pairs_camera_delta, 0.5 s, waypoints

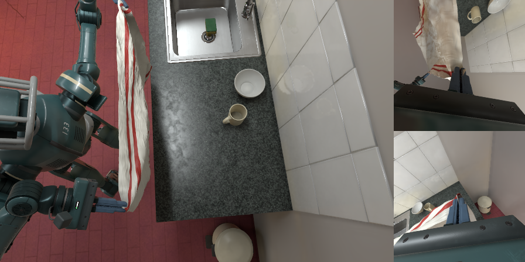R -195 195 626, 85 24 48, -20 97 -13, 2. L -239 -407 787, 58 78 23, 81 -53 -23, 2. Camera 1153, -1 -26 -97

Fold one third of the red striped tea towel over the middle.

R: position x=-53 y=+7 z=-2 rotation rx=+0.0 ry=-2.3 rz=+0.6 grip=-2 | L: position x=-53 y=+0 z=+2 rotation rx=-16.2 ry=-6.1 rz=+10.8 grip=-2
